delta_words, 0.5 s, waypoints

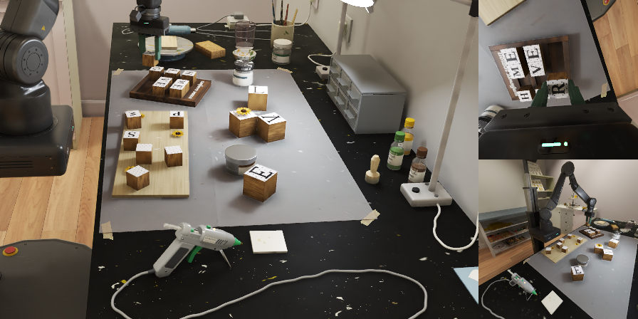R -244 651 1775, 0 100 -1, -96 0 26, 37. Base. Camera 764, 2 49 87, 100 -5 0

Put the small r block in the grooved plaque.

R right 1 down 26 away 14 ccw 2 close 10 B500500500
